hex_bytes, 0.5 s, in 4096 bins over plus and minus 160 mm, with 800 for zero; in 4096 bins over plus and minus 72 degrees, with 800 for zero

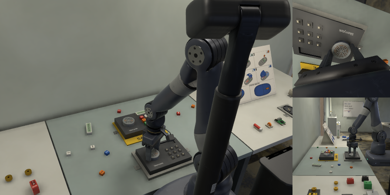R 67 820 852, 0 100 -1, -51 0 -86, 58. Base. Camera 869, 3 54 84, 100 -5 0

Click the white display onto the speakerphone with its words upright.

7FF7FC7E67FF803804561800800800
